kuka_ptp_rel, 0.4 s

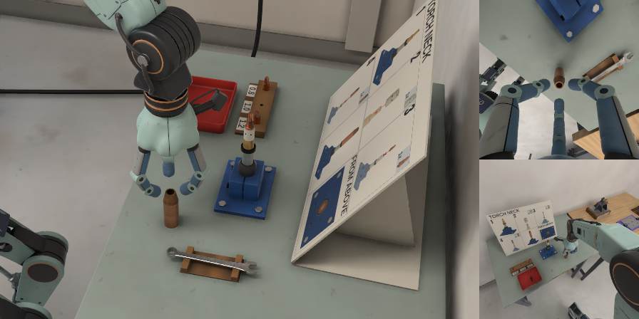R joints 25 19 101 6 52 53, 424 -202 94, 0 0 -100, 15 -99 0, 34, tips 0 -25 146, 22 13 146, -22 13 147. Torso joints 224. Camera 526 -1018 907, 0 73 -68, 100 3 4

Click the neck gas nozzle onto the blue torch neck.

PTP_REL {A1 -0.34, A2 3.38, A3 1.91, A4 0.41, A5 -5.31, A6 -0.35}
GRIP(34.6)
